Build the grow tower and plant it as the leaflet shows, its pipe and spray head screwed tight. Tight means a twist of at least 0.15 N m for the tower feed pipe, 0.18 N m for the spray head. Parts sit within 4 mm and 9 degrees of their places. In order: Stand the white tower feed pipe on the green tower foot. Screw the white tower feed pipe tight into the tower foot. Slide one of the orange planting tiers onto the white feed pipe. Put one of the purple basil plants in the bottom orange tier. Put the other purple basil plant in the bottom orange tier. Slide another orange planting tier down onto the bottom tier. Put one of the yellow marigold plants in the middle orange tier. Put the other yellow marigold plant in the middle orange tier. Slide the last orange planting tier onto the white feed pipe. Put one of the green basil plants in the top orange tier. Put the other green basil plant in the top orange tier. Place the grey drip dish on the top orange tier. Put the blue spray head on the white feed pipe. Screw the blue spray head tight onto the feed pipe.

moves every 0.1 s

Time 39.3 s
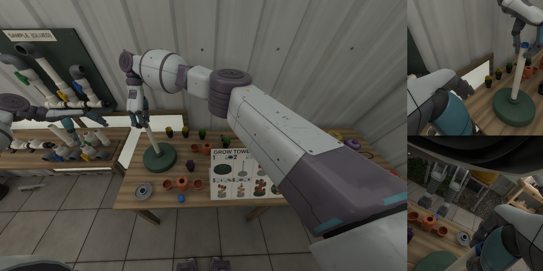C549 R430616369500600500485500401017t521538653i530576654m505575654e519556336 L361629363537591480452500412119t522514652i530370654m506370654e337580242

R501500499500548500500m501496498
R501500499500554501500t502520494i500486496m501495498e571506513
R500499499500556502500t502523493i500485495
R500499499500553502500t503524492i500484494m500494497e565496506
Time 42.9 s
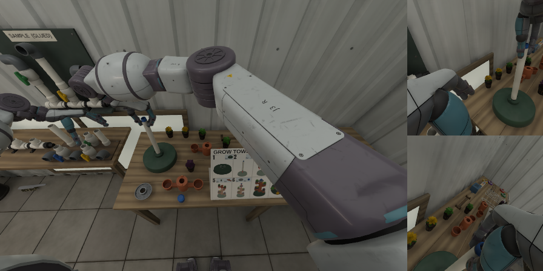C549 R429617370500600500599500512020t521536654i531577655m505576654e507543333 L361629364537591480452500412119t522514652i530370654m506370654e337581242

Rt500500499i500500499m500501499
R500500500500499500500t500500499i500501499
R500500500500494500500t500497500i500504500m500504500
R500500500500483500500t500493500i500509500m500508501e511500505
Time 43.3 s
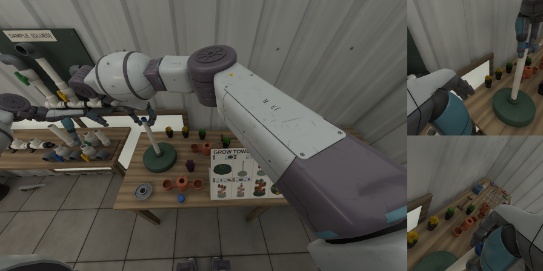C549 R430616370500600500598500518025t521534653i531580654m505579654e508543333 L361629364537591480452500412119t522514652i530370654m506370654e337581242

R500500499500470500500t500491500i499510500m500510501e521500509
R500501499500456500500t501494500e533502513
R500500500500448500500e543506515
R500499499500445500500e551512515
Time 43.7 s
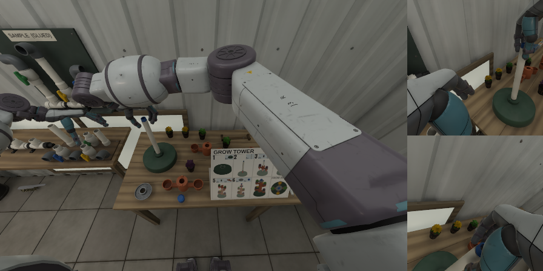C549 R429616370501600500570500571040t521527653i530588654m505588655e519543337 L361628363537591480453500412119t522514652i530370654m506370654e337580242

R500500499500445501500m500501500e556521513
R500499499500445501500e559518511
R500500500500444501500t500501500
R500500499500444501500e558497506
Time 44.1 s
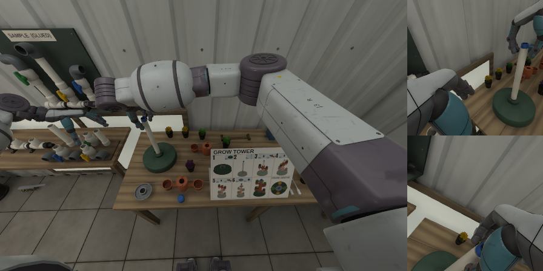C549 R429616369501600500501500600041t522527653i530588654m505588655e541549341 L361628363537591480453500412119t522514652i530370654m506370654e337580242

R501500499499445501500
R501499499499447502500e551497501
R501500500499450502500
R501499501499455502500
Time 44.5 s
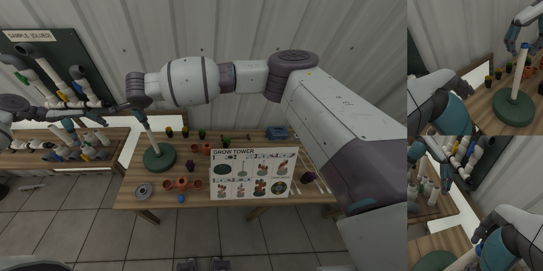C549 R429616369501600501435500576040t522528653i530588654m505588655e559547342 L361628363537591480453500412119t522514652i530370654m506370654e336580242

R501499501499460501500e521487499
R500499500498463501500e512476499
R500498500499465501500e505479499
R500500501498467501500
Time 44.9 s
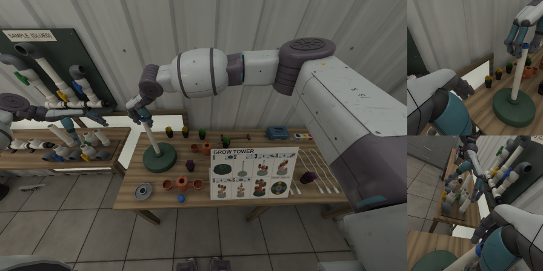C549 R430616369501600502406501534040t522528653i530588654m505588655e565541342 L361628364537591480452500412119t522514652i530370654m506370654e337580242

R501501502498469501500
R501501502498468501500
R501500501499467501500e490529500
R500500500499466500500
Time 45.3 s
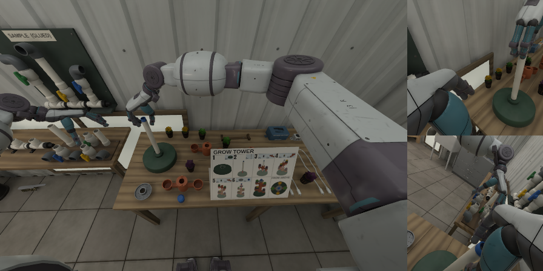C549 R430616369500600501400500490040t522528653i530588654m505588655e564550341 L361628363537591480452500412119t522514652i530370654m506370654e336580242

R499500500499463500500
R499501500499459499500e464521499
R500500501499455499500
R500499501500450499500e442505497
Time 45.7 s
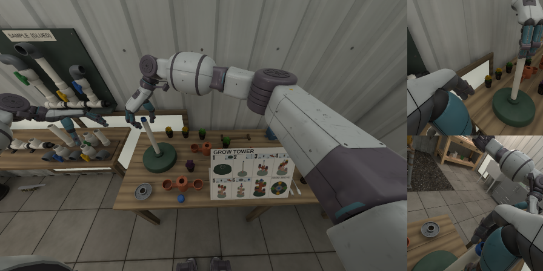C549 R430616369499600500422500437040t522528653i530589654m505588655e551558341 L361628363537591480452500412119t522514652i530370654m506370654e337580242

R500500500499446499500
R499500500500445499500e425492489
R499501500500447498500t500502500m500498500
R499499500500457498500t500505500i500496500m500494500
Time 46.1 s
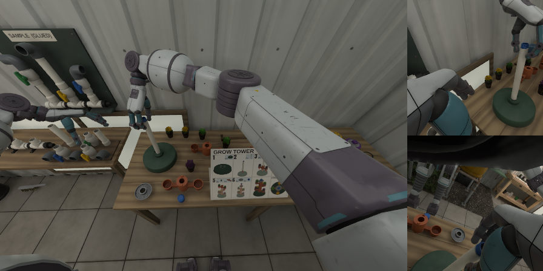C549 R430616370498600500485499401038t522529653i530588654m505587655e526558338 L361628364537591480452500412119t522514652i530370654m506370654e337581242

R499500499500470497500t500508500i500492500m500491500
R500500500501485498500t500510500i500490500m500490500e478492495
R501499501t500510500i500489500m500494500
Rt499498500i500496500m500494500
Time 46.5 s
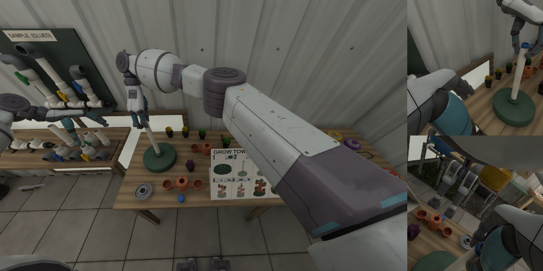C549 R430616370499600500504500400020t521537654i530578655m505577655e515555335 L361629363537591480452500412119t522514652i530370654m506370654e337581242

R500500500500500499500t500501500i500501500m500499500
Rt502511497i500496498m501497498
R500500500t502519495i500491497m501495497
Rt501512496i500493498m500496498
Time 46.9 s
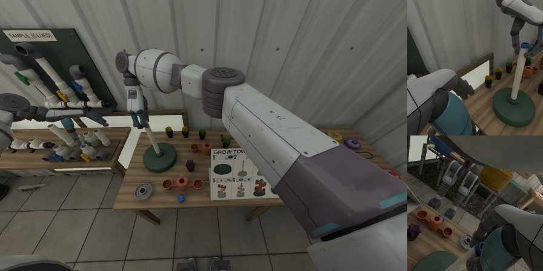C549 R430617370500600500504500400018t521538653i530577654m506576654e514555335 L361629363537591480452500412119t522514652i530370654m506370654e337581242

Rt501514496i499492498m500495498
R500499499500508500500t501516495i499491497
R500499499500520500500
R500499499500534500500t502517495i500490497m501494498
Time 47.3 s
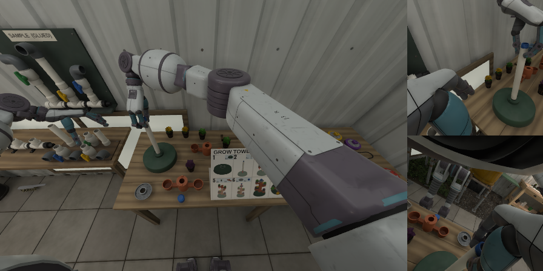C549 R430617370501600500487500401017t521538653i530576654m506575654e518556336 L361629364537591480452500412119t522514652i530370654m506370654e337581242

R501499499500545500500e560508515
R501499499500553501500t502520494i499489497
R500499499500556501500t502522493i499488496m500493497e574503510
R500499499500554502500t502523493i499487496
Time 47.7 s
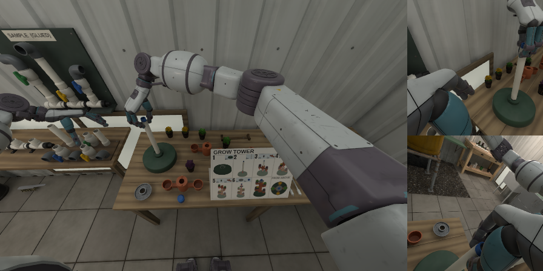C549 R430616369502600500425501434017t521539653i530576654m506575654e542558341 L361628363537591480453500412119t522514652i530370654m506370654e336580242

R499499499500550502500e557487503
R499499499500546502500i499487495e546474502
R499499500501541502500
R499499500501536502500e524465500
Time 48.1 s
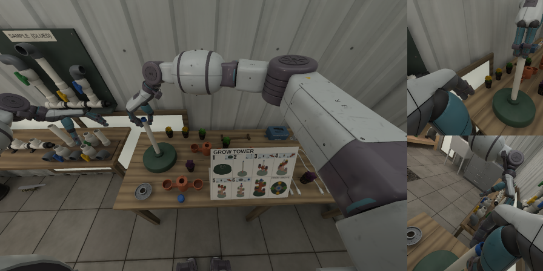C549 R430617369501600500401501489016t521539653i530576654m505575654e560550342 L361628364537591480453500412119t522514652i530370654m506370654e337581242

R499499500500533501500
R499498500500532501500
R498499500500531501500e504479500
R498499500501531500500e504502500
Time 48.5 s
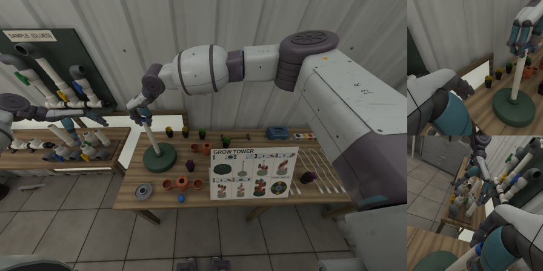C549 R430617369500600499405500532017t521539653i530576654m505575654e564537342 L361628363537591480453500412119t522514652i530370654m506370654e337580242

R499499501501532500500e503526501
R499499501501538500500e498543500
R499499501500543500500e489539500
R499499502500549500500
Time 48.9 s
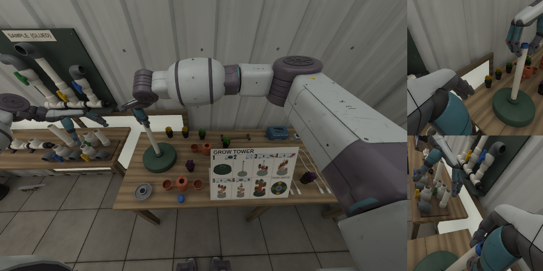C549 R429616369499600499434501575017t521539653i530576654m505575654e564550341 L361628363537591480452500412119t522514652i530370654m506370654e336580242

R498499502501553499500
R499499502501556499500e452502500
R499499502501556498500
R500499502501556498500e441506495
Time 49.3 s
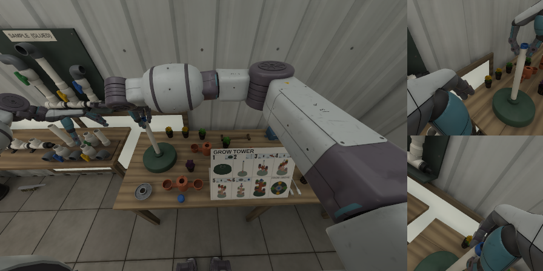C549 R429617369499600499503501600017t521538653i529576654m505575654e548553342 L361628363537591480452500412119t522514652i530370654m506370654e337580242

R500499502500557498500
R500499502500557498500e441505489
R501499501500557498500e442493488
R501498501500556497500e444474487
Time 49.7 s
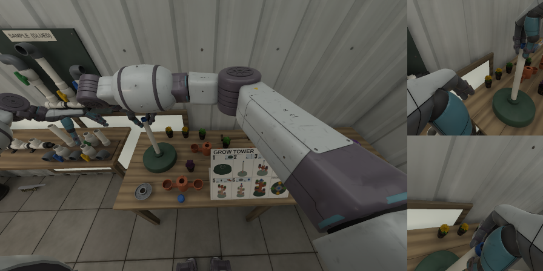C549 R429617370498600500573501569017t520538653i529576654m505575654e526556338 L361628363537591480452500412119t522514652i530370654m506370654e337580242

R501499501499556498500e447463486
R501498500499548498500e456463486
R502497500499536498500e469475489
R501498500499521499500
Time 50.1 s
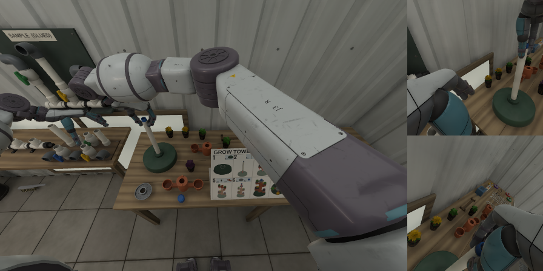C549 R430617370500600500599500516017t520539653i529576654m505575654e509544333 L361629363537591480452500412119t522514652i530370654m506370654e337580242

R501498500e492495497
hold
hold
R501498499500501499500
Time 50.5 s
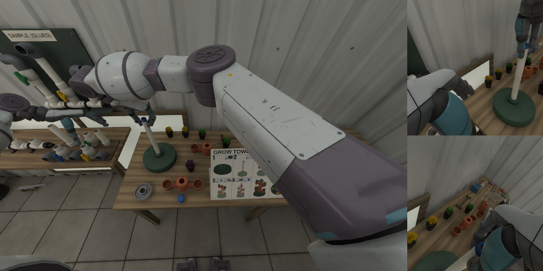C549 R429617370500600500599500513017t520539653i529576654m505575654e507543333 L361628363537591480452500412119t522514652i530370654m506370654e337580242

hold
R501498500500500500500
hold
hold
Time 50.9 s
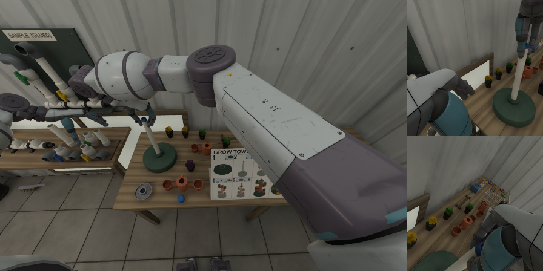C549 R430617370500600500599500512017t520539653i530576654m505575654e507543333 L361628363537591480452500412119t522514652i530370654m506370654e337580242

Rt503517495i500491497m501495498
Rt501505499i500497500m500499500
Rt500499500i500501500m500501500
R501498500500499500500
R500499500i500501499m500501499
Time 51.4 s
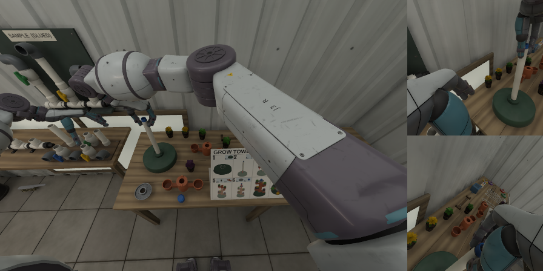C549 R430616370500600500599500513021t520536654i530577654m505577654e507543333 L361628363537591480452500412119t522514652i530370654m506370654e337580242

R500500500500497500500t500500499m500501500
R500500499500486500500t500498499i500503500m500503500e508501504
R500500499500473500500t500493500i500508501m500508500e519500508
R500500499500459500500t501491500i500511501m500510500e531503512
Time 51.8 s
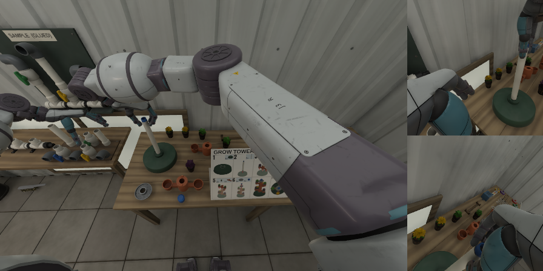C549 R429616370500600500593500537031t520531653i530583654m505583654e511543334 L361629363537591480452500412119t522514652i530370654m506370654e337580242

R500500500500449500500t501494500e542506515
R500500499500444500500i500503500e551514515
R499499499500443501500e556516514
R500500499500443501500e560518511
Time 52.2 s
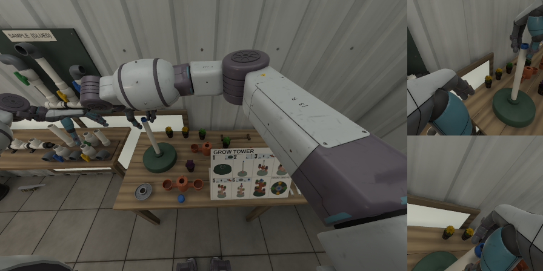C549 R429616370501600500542500591040t521527653i530589654m505588654e529546339 L361628363537591480453500412119t522514652i530370654m506370654e337580242

R500500499500442501500
R501500499500442501500
R501499499499443501500e558495504
R501500499499446502500
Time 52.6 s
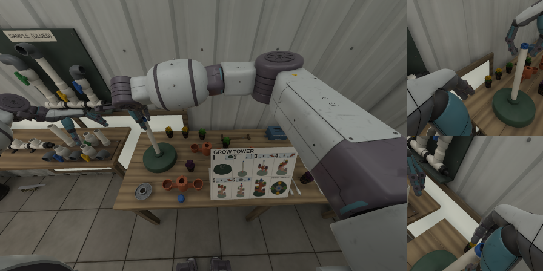C549 R429616369502600500465500593040t521527653i530589654m505588654e551548342 L361629363537591480453500412119t522514652i530370654m506370654e337580242

R500499500499449502500e544498500
R501500500499454502500
R500499500499460502500e521487499
R500500500498465501500e511474499
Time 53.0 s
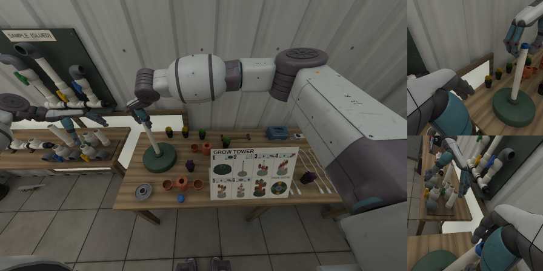C549 R429616368501600501417500556041t521527653i530589654m505588654e564546342 L361628363537591480453500412119t522514652i530370654m506370654e336580242

R500498501499467501500e505478499
R500499501499468501500
R501501500498468501500
R501501501498468501500
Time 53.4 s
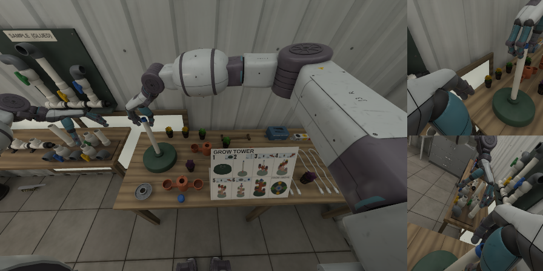C549 R430616369500600501401500515041t521527653i530589654m505588654e565543342 L361629363537591480452500412119t522514652i530370654m506370654e337581242

R501500501498467501500
R500500501499465500500e483528500
R500500500499464500500
R499499500499460500500
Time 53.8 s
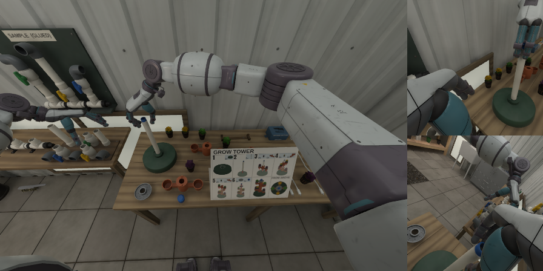C549 R430616369499600501406500467041t521527653i530588654m505588654e560554342 L361628363537591480452500412119t522514652i530370654m506370654e337580242

R500500500499456499500e455515498
R499500500499451499500
R499500501500447499500e432498494
R499501500499444499500
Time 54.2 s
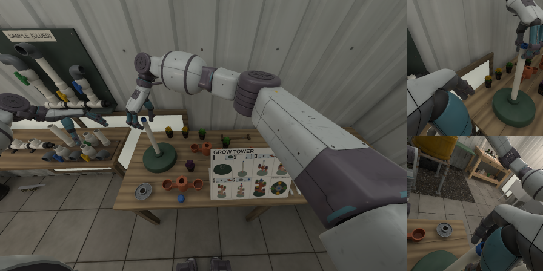C549 R430617369498600500448500414041t521527653i530588654m505588654e540559340 L361629363537591480452500412119t522514652i530370654m506370654e336580242

R499499500500443498500e422487486
R499499499500447498500t500503500i500498500m501498500
R499499500501459498500t500506500i500495500m501494500
R500499500500474498500t500509500i500492500m500491500
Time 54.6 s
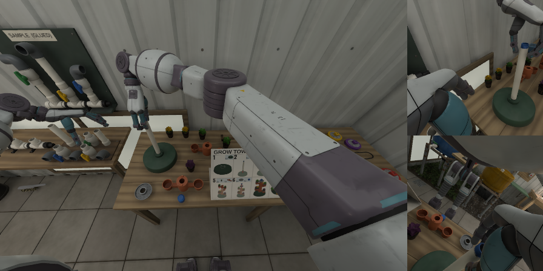C549 R430616370498600500511500401033t521531653i530585654m506584654e516556335 L361629363537591480452500412119t522514652i530370654m506370654e337580242

R501499501501488498500t500511500i500490500m500489500
R501500500t500510500i500490500m500495500
Rt500497500i500496500m500495500
Rt501501500m500499500
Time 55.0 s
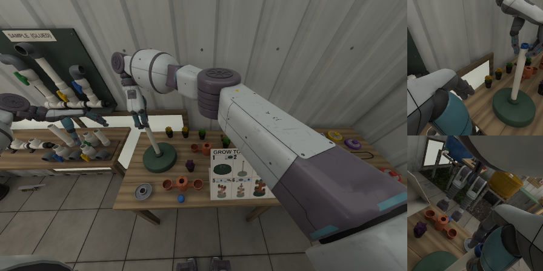C549 R430616369499600500517500401021t520535653i530577655m506576655e511555334 L361628363537591480452500412119t522514652i530370654m506370654e337580242

Rt502512497i500495498m500496499
Rt503522493i500489496m500495497
R500500501500502499500t503526491i499487495m500493496
R500500500500511500500t503524492e510499504
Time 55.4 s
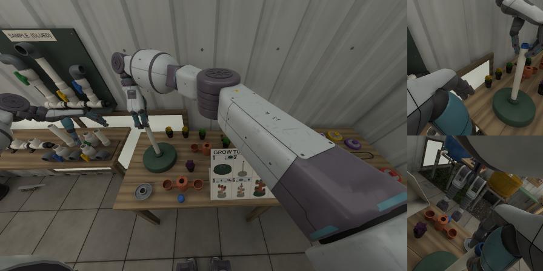C549 R430616370500600500515500401016t521539653i530576654m505575654e511555333 L361629363537591480452500412119t522514652i530370654m506370654e337580242

R500500499500523500500i499486495m501492497
R501499499500537500500
R501500499500547501500t502523493e560511516
R500500499500553501500
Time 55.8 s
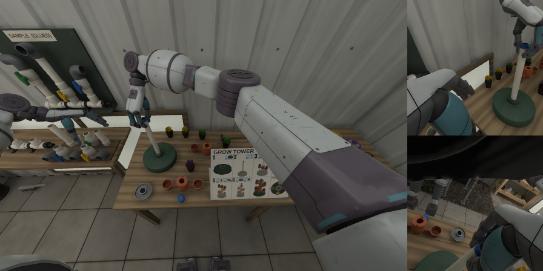C549 R430617370501600501463501407016t522539653i530576654m506575654e525557338 L361629363537591480453500412119t522514652i530370654m506370654e337581242

R500499499500554501500e573506512
R500500499499553502500
R500499499500551502500e563494505
R499499500500547502500e552479503
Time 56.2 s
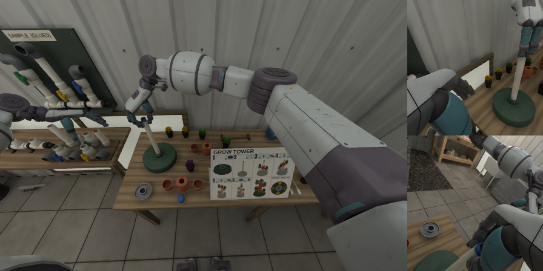C549 R430616369502600500411502454016t521539653i530576654m506575654e551558341 L361628363537591480453500412119t522514652i530370654m506370654e336580242

R499499500501542502500
R499499500500539502500e530466501
R499499500500536502500
R499499500500533501500
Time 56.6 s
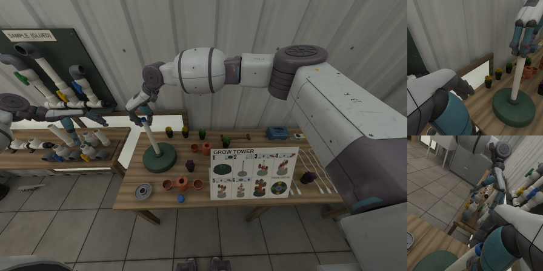C549 R430616369500600499400500505016t522539653i530576654m506575654e563544342 L361628363537591480453500412119t522514652i530370654m506370654e336580242

R499499500501532501500e505469498
R499499500501532500500t501523492e503489499
R499499500500533500500e504515500
R499500501500534501500e502537501
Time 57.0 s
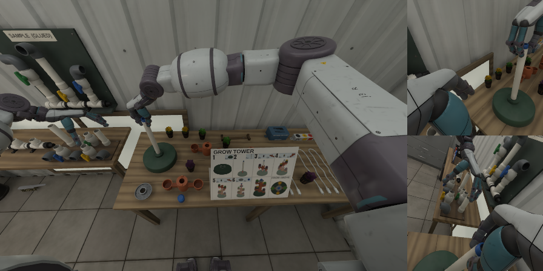C549 R430617369500600499412501548016t521539653i530576654m506575654e565540342 L361629363537591480452500412119t522514652i530370654m506370654e337580242

R499499502501536500500e496542500
R499499502501541500500
R499499502500545499500
R499499502501549499500
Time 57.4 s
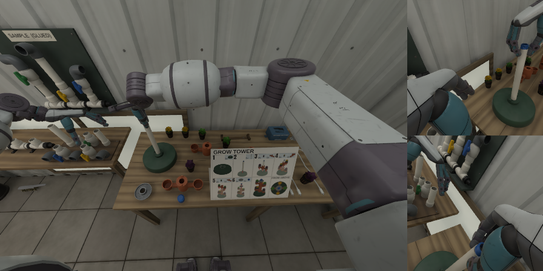C549 R429616369499600499451501587016t521539653i530576654m506575654e560552342 L361628363537591480452500412119t522514652i530370654m506370654e337580242

R499499502501552499500e455503500
R500499502501545499500
R500499501501532499500
R501499501500518498500
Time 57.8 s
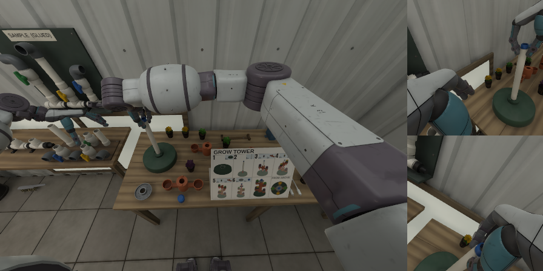C549 R429616369499600500503500600016t520538653i530575654m506575654e546554341 L361628363537591480452500412119t522514652i530370654m506370654e337580242

R501499501
hold
hold
R501499501500505499500t502528490i500484495m500491497e494497499
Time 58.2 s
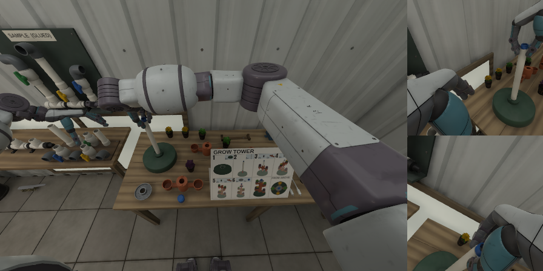C549 R429616369500600500507500600016t520538653i530575654m506575654e543554341 L361628363537591480452500412119t522514652i530370654m506370654e337580242

R501499501500511500500t503533487i500481493m500490496
R501499501500516500500m501489496
R501499501499520499500t504534487
R501499501499522499500m501489495e476503497
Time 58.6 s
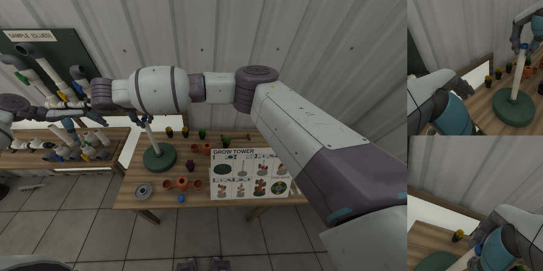C549 R429616370499600500530500595016t519539653i531574654m506575655e538556341 L361628363537591480452500412119t522514652i530370654m506370654e337580242

R500499501499522499500
R501499501500522499500
R501499501500522499500e477497495
R502499501500522499500t508534487e477488496
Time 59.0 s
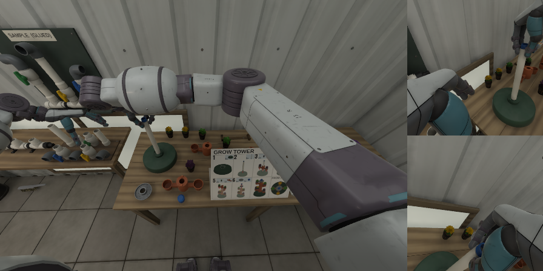C549 R429616370499600501557500582015t516539652i531573654m505576655e529557339 L361628363537591480452500412119t522514652i530370654m506370654e337580242

R502499500499522499500e478489495
R502499500499522499500t511534487m501487494e479489495
R502499500499522499500e480491495
R502499500500517499500
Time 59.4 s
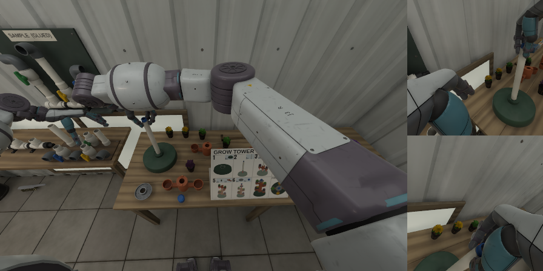C549 R429617370500600500578500562014t515539652i532572653m506576654e521553337 L361629363537591480452500412119t522514652i530370654m506370654e337580242

R503499499499512500500e490498498
R502499499499507500500t513534487
hold
hold
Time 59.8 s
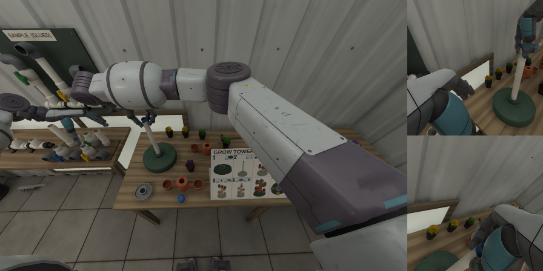C549 R429617370500600500583500556014t515539652i532571653m506577655e518552336 L361629363537591480452500412119t522514652i530370654m506370654e337580242

R502498499t511526492i498489496m500489496
R502497499t503509498i499496499m500496499
Rt499500500i500501500m500501500
Rt500500499
Rt501500500
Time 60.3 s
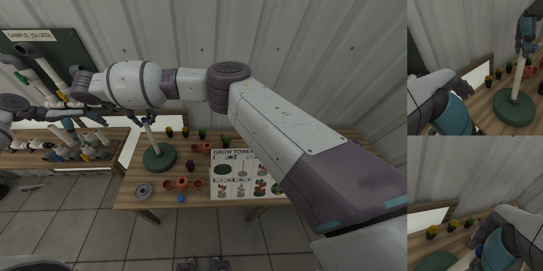C549 R429616370500600500583500556019t514536653i532573654m506578655e518552336 L361628363537591480452500412119t522514652i530370654m506370654e337580242

R502498498i500501500m500501500
R501495498t500499500i500502500m500503500
R501490498499499499500t502495499i500508500m500507500e500489501
R501480497498496498500t504491500i499513500m500509500e502478502
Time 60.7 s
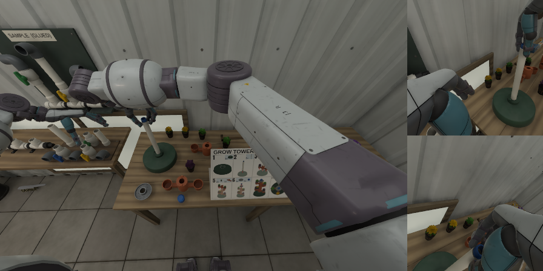C549 R429614370500600500583500556025t516534653i532577654m506581655e518551336 L361629363537591480452500412119t522514652i530370654m506370654e337580242

R503472494496492497500t505490500i498515500m500510500e504471502
R507472487494487496500t503492501i499510501m500508500e509471503
R511478479493484494500t502501501i499500501m501500500e513474503
R515491472493483493500t501499500i500500501m500501499e515483504
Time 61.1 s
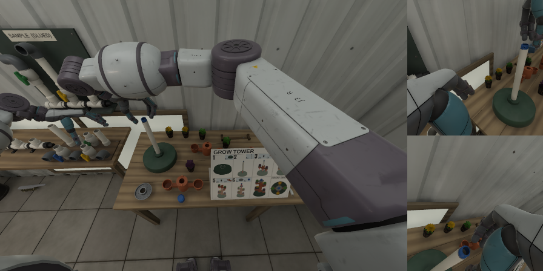C549 R432604365506600494573500568046t520525653i530591655m506591655e522540338 L361628363537591480452500412119t522514652i530370654m506370654e337580242

R517502469493483493500t501496500i500504500m500504500e515490504
R516515469493483492500t501492500i500509500m500509500e513498503
R515525471493483491500t500490500i500511500m500510500e509505502
R513534473494483491500t500489500i500511500m500511500e504510502
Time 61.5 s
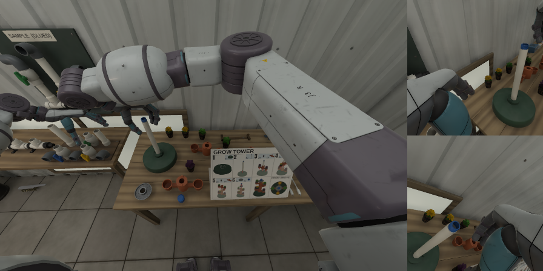C549 R439609353519597488555499584059t521518653i530598655m506598655e527538339 L361628363537591480452500412119t522514652i530370654m506370654e337581242

R512538475495483491500t500489500i500510500m500510500e503515501
R512540476495483491500e503530501
R511540476496483491500e502534500
R512543475496483491500e501537499
